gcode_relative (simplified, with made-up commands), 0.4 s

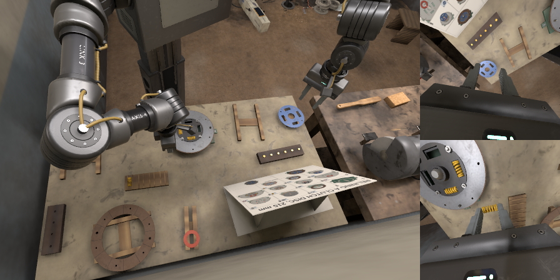R 339 -241 121, 0 0 -100, 89 -46 0, 33. L 550 199 309, 0 0 -100, -97 -22 0, 43. Base. Camera 672 -392 878, -31 34 -89, 61 79 9

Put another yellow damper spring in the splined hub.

T1 G91 G1 X-16.2 Y100.2 Z-1.6 A-0.2 B-0.1 C0.5 S0.8
